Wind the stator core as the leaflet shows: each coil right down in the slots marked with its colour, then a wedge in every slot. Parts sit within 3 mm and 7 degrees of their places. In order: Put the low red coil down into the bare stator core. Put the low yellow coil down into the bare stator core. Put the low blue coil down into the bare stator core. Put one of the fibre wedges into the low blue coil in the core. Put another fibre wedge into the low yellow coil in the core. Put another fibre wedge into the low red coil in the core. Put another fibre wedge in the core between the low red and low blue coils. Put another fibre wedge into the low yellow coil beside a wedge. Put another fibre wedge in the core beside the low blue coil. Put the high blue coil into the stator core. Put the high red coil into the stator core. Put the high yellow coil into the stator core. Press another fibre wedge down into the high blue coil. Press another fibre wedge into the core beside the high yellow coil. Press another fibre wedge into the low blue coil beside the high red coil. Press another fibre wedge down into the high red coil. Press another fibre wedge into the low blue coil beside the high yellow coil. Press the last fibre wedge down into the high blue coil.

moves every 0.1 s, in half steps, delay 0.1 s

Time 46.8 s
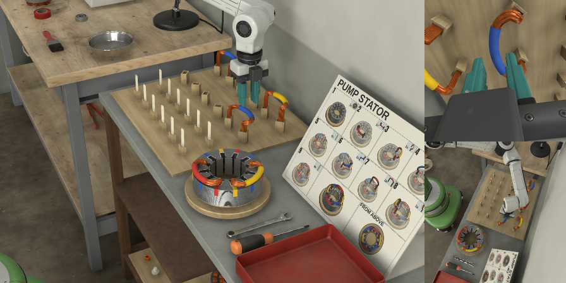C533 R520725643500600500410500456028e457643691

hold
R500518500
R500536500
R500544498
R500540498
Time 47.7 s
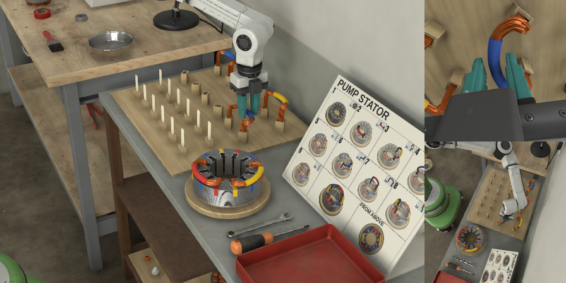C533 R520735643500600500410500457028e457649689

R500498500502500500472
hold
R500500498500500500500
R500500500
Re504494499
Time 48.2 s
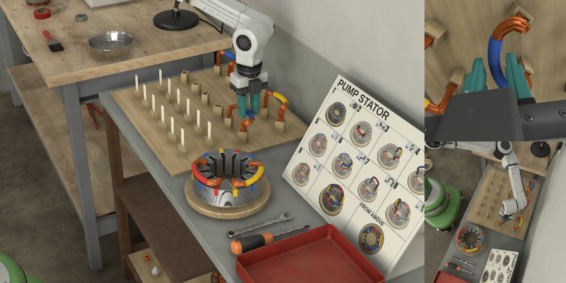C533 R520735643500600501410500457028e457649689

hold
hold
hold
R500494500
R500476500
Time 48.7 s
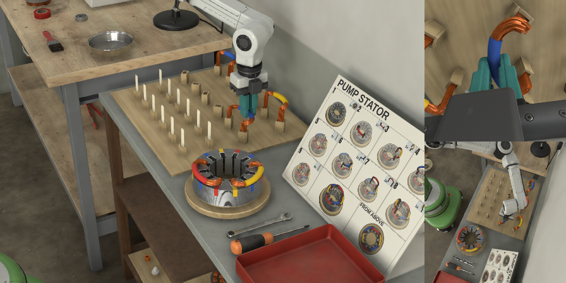C533 R520735643500600500410500457014e457648689

R500452500
R500424498
R498404492e500444516
R489408466500498500500e510446506
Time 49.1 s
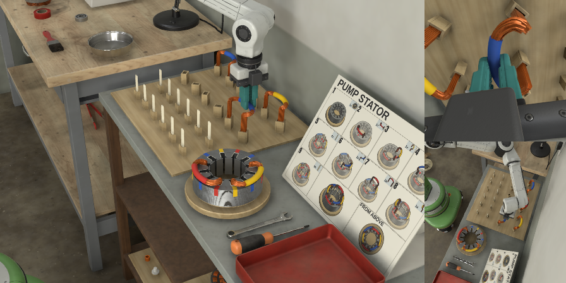C533 R520726643500600500410500456014e457644691

R480428435500492500500e520460491
R471454408500470500500e533480473
R468470395500446500500
R465486389500428500500
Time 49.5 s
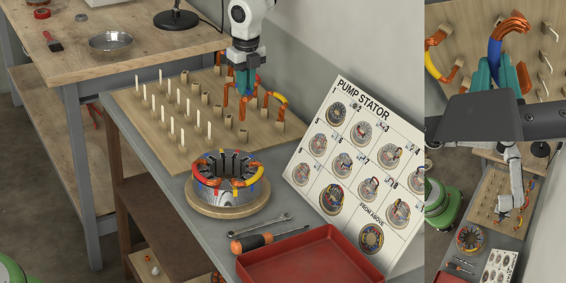C533 R517710632501600501415501448014e461635690

R466494387502418500500
R464498387502414500500e550516434
R466498393502416500500e547512433
R473500414500432500500
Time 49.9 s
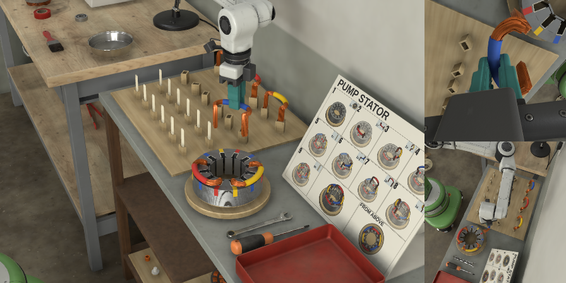C533 R510709608501600502456503410014e470638678

R481500439500452500500
R490498469500474500500
R496498491
hold
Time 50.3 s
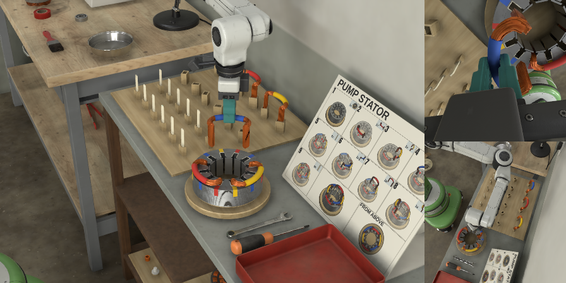C533 R505709595500600504491504400014e476640669

hold
hold
R500516498
R500532498
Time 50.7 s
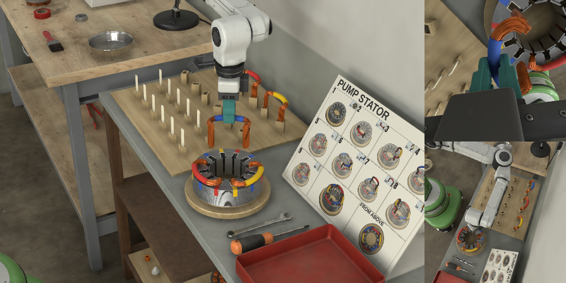C533 R505709594500600503492503400014e476641669

R500542498
R500540500
R500540500e497518495
R500542500e499514494
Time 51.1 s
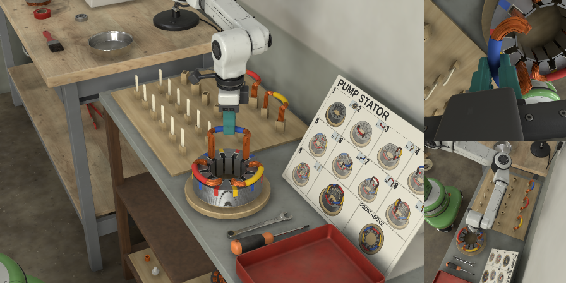C533 R505718594500600503492503400014e475645668

R500550500
R500554500
R498544500
R498528500
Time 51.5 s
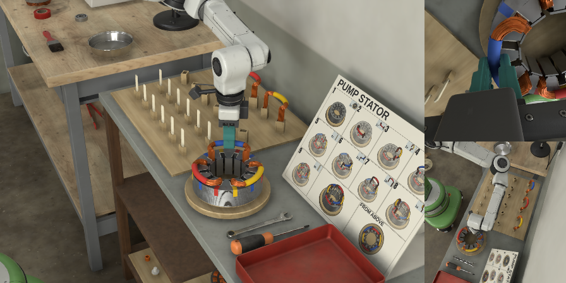C533 R505729594500600503491503400014e475650666

R500512500
hold
hold
R498498499
hold
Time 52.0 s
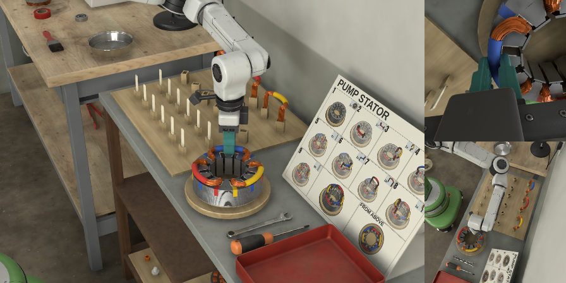C533 R505732594500600503491503400014e474653666

R500500500500500500515
R500500500500500500507
hold
hold
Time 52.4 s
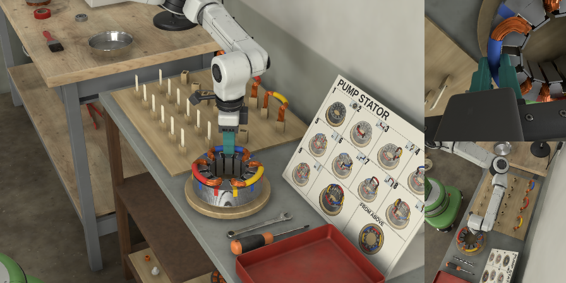C533 R505732594500600503491503400015e474653666

hold
hold
R500490500
R500472500
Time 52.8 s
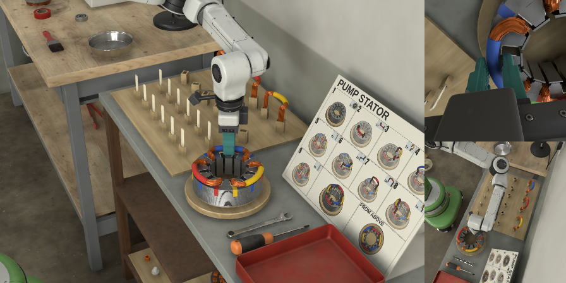C533 R505732594500600503491503400021e474653666

R491454506500504500500
R477444516500510500500e496464528
R460452528498526500500e486464543
R442472541498550500500e473470556
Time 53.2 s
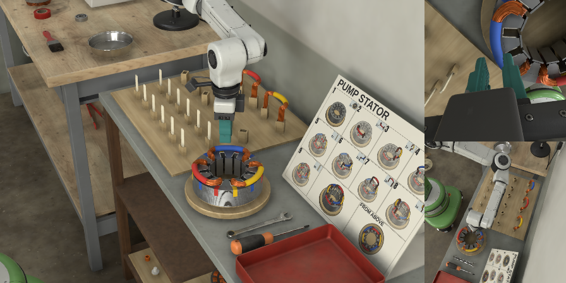C533 R502722596501600503486503401021e474648669

R430494550498570500500e463478560
R426506551499578502500e461478559
R426512551499580502500e460478555
R426514551499580502500e459478551
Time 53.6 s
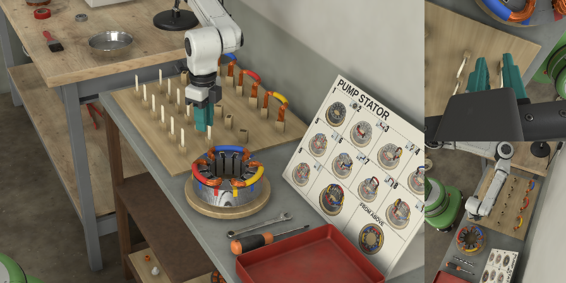C533 R488721606501600501440502420021e467643681

R433512545499570502500e463478544
R449508535499550502500e471482532
R468506522500530502500e482488521
R486504510500514502500e494494508
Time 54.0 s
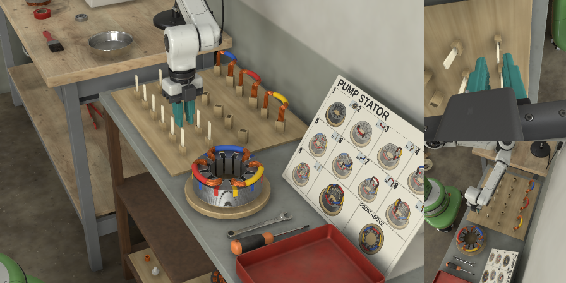C533 R475724615500600500411500454021e459638691

hold
hold
hold
R500512500
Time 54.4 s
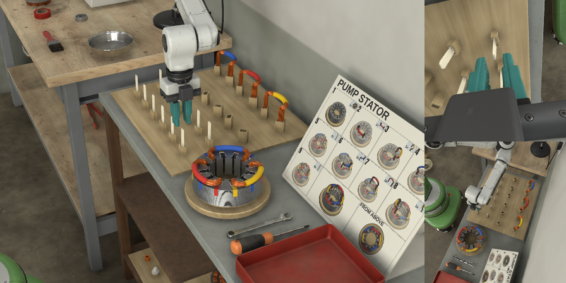C533 R474724616500600500410500457021e458637692

R500526500
R500532500
R500530500
R500518500501500498500
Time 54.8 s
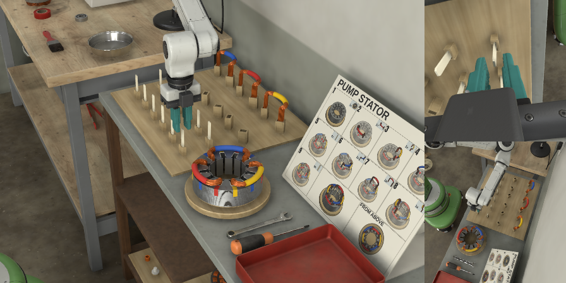C533 R474729616500600500410500457021e458640691

hold
hold
R500500500
hold
R500500500500500500479
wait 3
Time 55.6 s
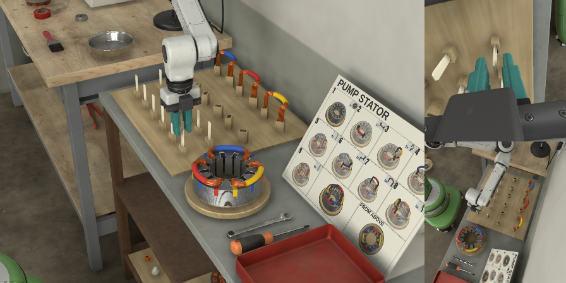C533 R474731616500600500410501457021e458642691

hold
hold
hold
hold
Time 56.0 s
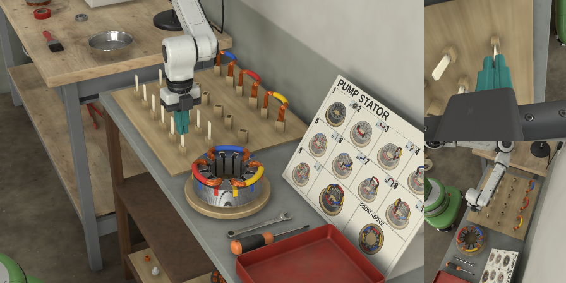C533 R474731616500600500410501457002e458642691

R498488500
R498470500
R500444500
R501420498e505448505
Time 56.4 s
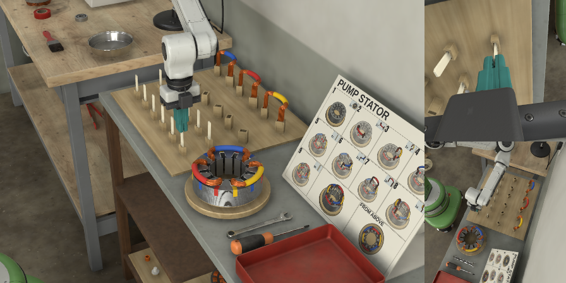C533 R474728616501600501410501457002e458640691

R510414489500498502500e513444501
R529424474500494502500e525456486
R555444454500490500500e544476460
R578460431500486500500e559492440
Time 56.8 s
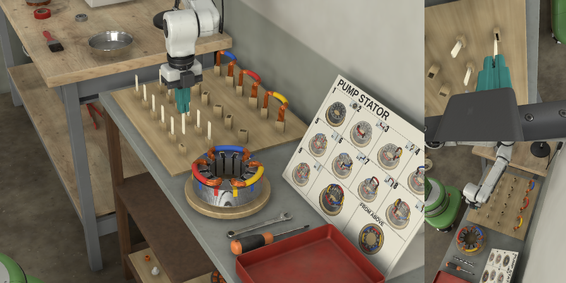C533 R477712614500600501411500455002e461630691

R592476420500484500500e567498422
R596486415498482500500e565504412
R595494417500482498500e558510410
R593500419500482498500e550512411
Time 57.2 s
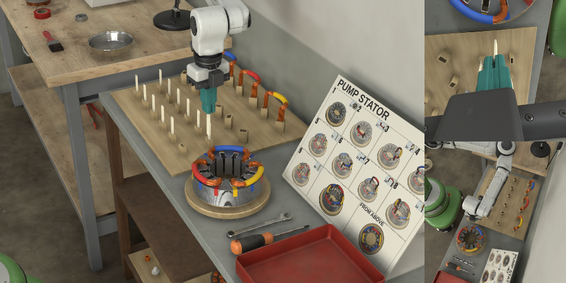C533 R495706598499600500416500445002e474629675

R578502431500484498500e539512423
R556502451500488498500e525504444
R534500471500492498500
R516500488
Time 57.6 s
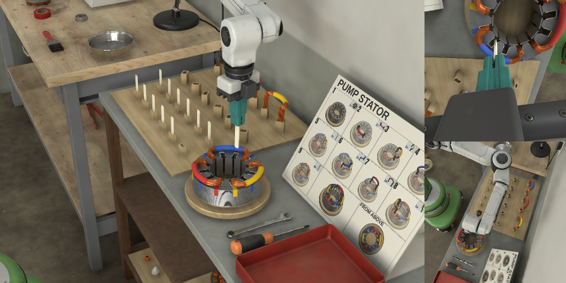C533 R511706584499600500423500436002e482631659

hold
hold
R500512500500502498500
R500522502501502498500
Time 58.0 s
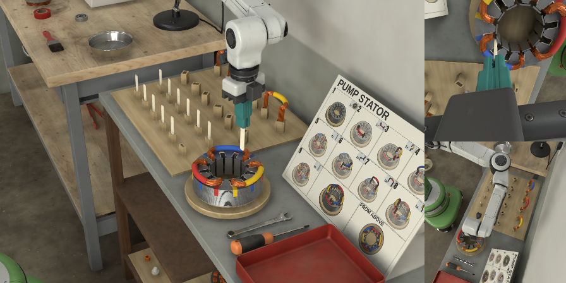C533 R513706582500600500424500435002e483631657

R500530502
R500532500
R500528500
R500520502
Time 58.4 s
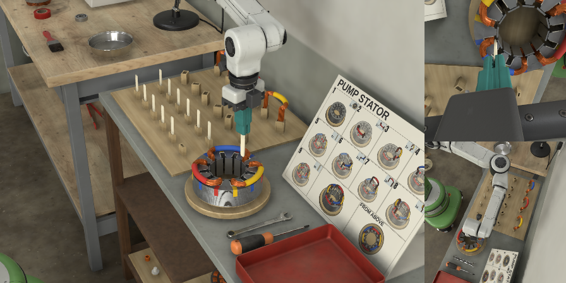C533 R513711582501600501423501436002e483635657

R498514499
R495512497
R497514497
R498520500
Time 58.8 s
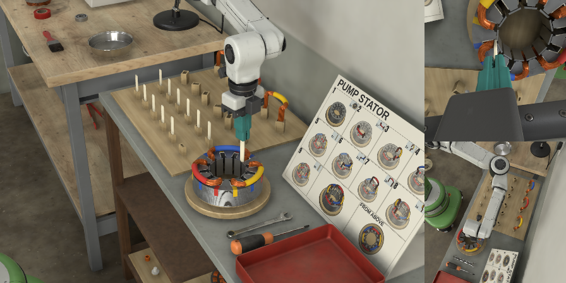C533 R513715582501600501423501436002e483637656

R500538502e499518494
R502554501e498524492
R500554500
R500540500
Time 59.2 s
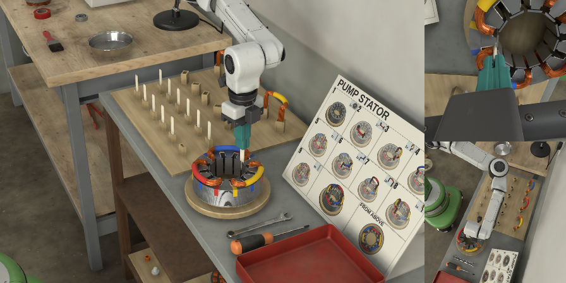C533 R513723582501600501423501436002e482641655

R500520500
R500506500
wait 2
R500502500500500498519
hold
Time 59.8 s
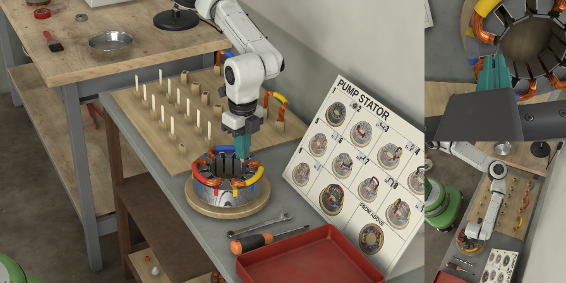C533 R513728583501600501423501436002e482644654

R500502500500500500500
hold
hold
hold
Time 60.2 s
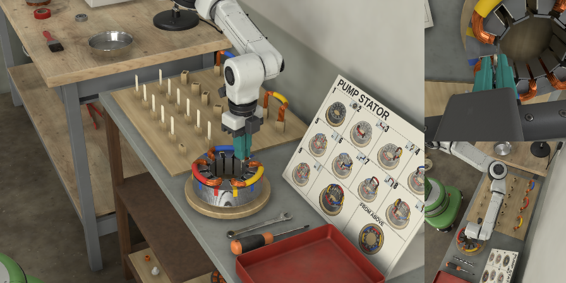C533 R513729583501600501423501436012e482644654

hold
R500498500
R500488500
R498470500
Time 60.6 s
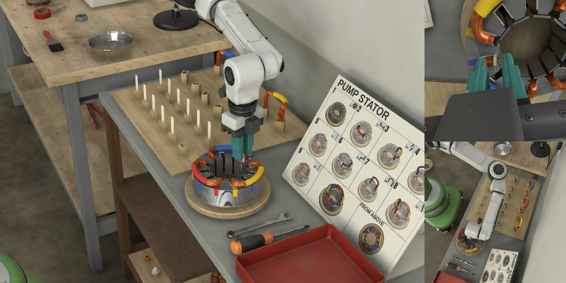C533 R513728583501600501423502436021e482644654

R487458514
R467456535500502500500
R444468559500506500500e474472570
R427486580500510500500e460476588
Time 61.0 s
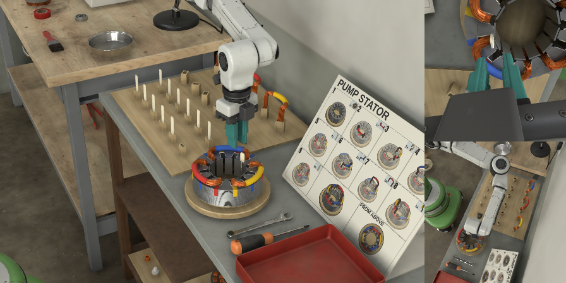C533 R508720587502600501423502437021e481640660

R413502591500514502500e447484595
R408510597500514502500e436492598
R408512597500516502500e430488593
R410514596499516502500e422486591
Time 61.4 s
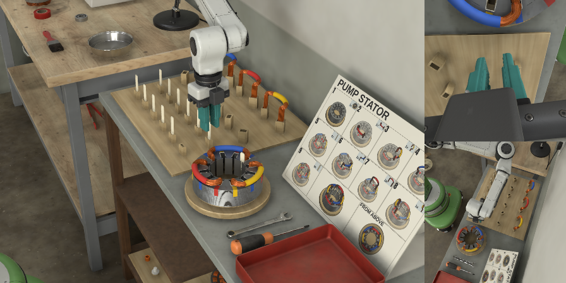C533 R491721606502600500417502444021e470636679

R412512594499516502500e416484585
R413510589500514502500e414482577
R426508576500512502500e426476559
R448506556500510502500e444480541
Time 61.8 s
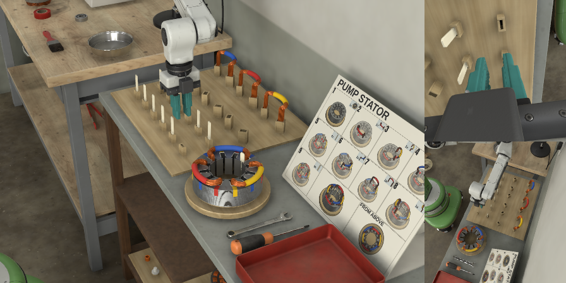C533 R472723625501600500411501454021e453633697

R469504532
R487502514
hold
hold
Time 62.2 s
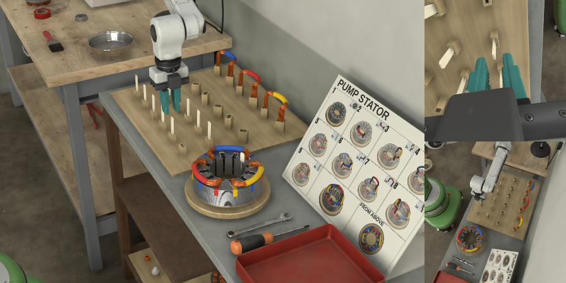C533 R467724631500600500410500457021e444630703

hold
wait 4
R500512500
R500526500
R500534500
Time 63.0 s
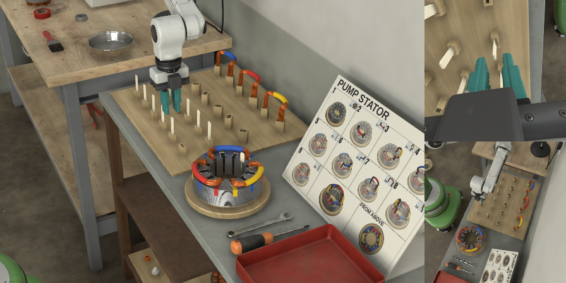C533 R467725631500600500410500456021e444631703

R500530500
R500518500
R500506500
hold
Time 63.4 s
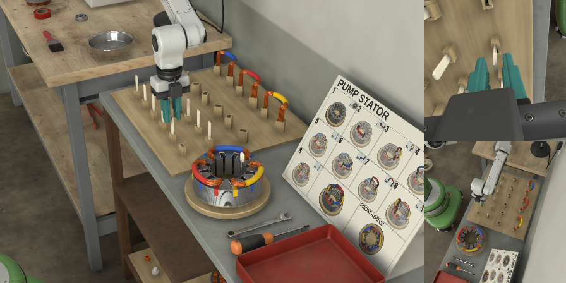C533 R467731631500600500410500457021e444636702

hold
R500500500500500500479
hold
hold
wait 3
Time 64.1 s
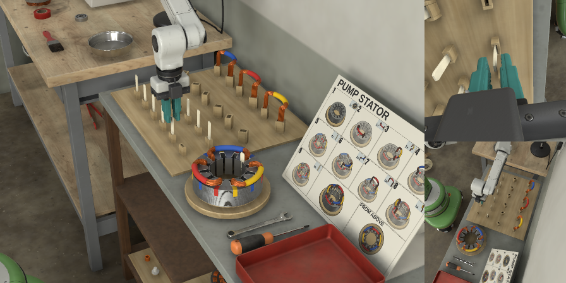C533 R467731631500600500410500457012e444636702

hold
hold
R500486500
R500466500
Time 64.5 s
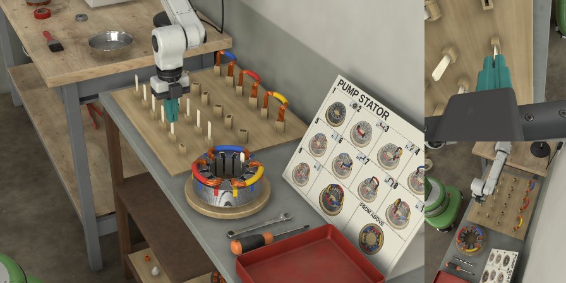C533 R467731631500600500410500457002e444636702

R500438498
R501414498e499436506
R515410484500502502500
R537424458500504502500
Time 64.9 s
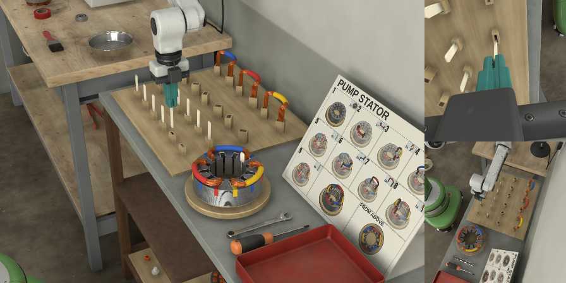C533 R467717631500600500410500457002e444627703

R561444429500508500500
R580464408500512500500e598494422
R591480399500516500500e602502411
R594490395500516498500e592510405
